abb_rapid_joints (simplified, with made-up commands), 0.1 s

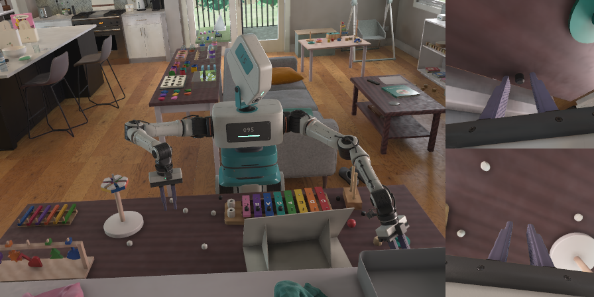R joints 116 65 -109 103 -79 92 26, 440 -349 889, 0 0 -100, 19 -98 0, 29. L joints 86 37 -109 34 85 -52 -136, 698 536 759, 39 31 -87, -63 78 0, 41. Torso joints 248. Base. Camera 1806 -52 1830, -89 -4 -45, -1 100 -7
T_ROB_R: MoveAbsJ [115.7,64.6,-108.6,103.0,-78.6,92.2,25.7], v10, fine, tool0;
T_ROB_R: g_MoveTo 28.9;
T_ROB_L: MoveAbsJ [86.4,37.3,-108.5,34.3,84.8,-52.4,-136.2], v10, fine, tool0;
T_ROB_L: g_MoveTo 40.6;
Set_torso [247.7];
Set_base [0.0,0.0,0.0];

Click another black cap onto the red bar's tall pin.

T_ROB_L: MoveAbsJ [86.6,37.3,-108.6,34.5,84.8,-52.5,-136.1], v10, fine, tool0;
T_ROB_L: g_MoveTo 0.6;
Set_base [0.1,0.1,0.0];
